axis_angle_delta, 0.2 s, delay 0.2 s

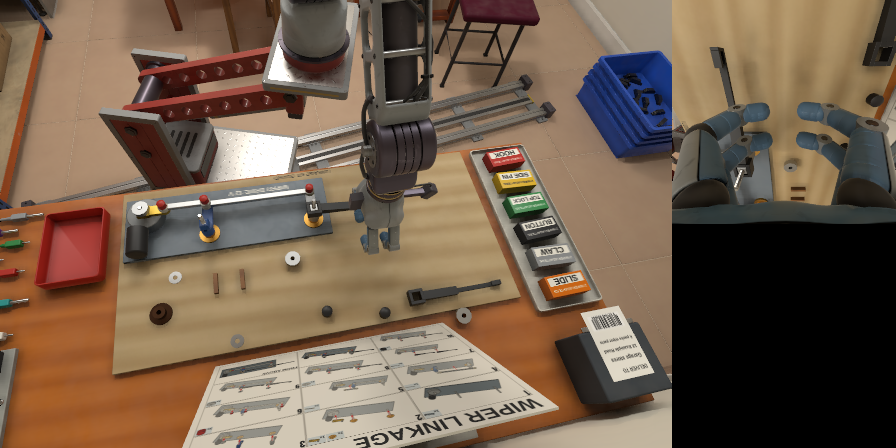R 471 -493 877, 0 1 -100, 31 -95 -1, 26, tips 19 -21 131, 18 21 130, -18 21 130, -18 -21 130. Base. Camera 405 -814 1508, 0 46 -89, 99 11 5

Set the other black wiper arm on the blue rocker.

position: 10.2 -6.6 -0.9; rotation: -0.34 -0.62 -0.70 0.7; gripper: 2.6; thumb: 0.0 0.0 0.0; index: 0.0 0.0 0.0; middle: 0.0 0.0 0.0; ring: 0.0 -0.1 0.0
base: 0.0 0.0 0.0
